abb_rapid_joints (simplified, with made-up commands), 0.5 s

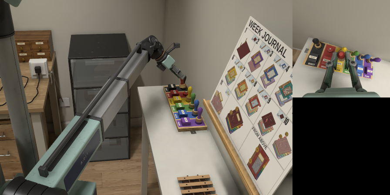R joints -78 96 221 221 -40 -77 44, 392 913 1008, 68 16 -72, 49 -83 28, 21. Torso joints 588. Base. Camera 402 -551 1788, -10 84 -53, 99 14 3
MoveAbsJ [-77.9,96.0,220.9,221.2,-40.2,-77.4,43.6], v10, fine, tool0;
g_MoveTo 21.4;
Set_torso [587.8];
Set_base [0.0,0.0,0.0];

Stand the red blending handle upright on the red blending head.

MoveAbsJ [-76.6,93.1,243.0,243.4,-39.2,-72.7,65.7], v200, fine, tool0;
g_MoveTo 13.0;
Set_base [-0.2,-0.1,0.0];
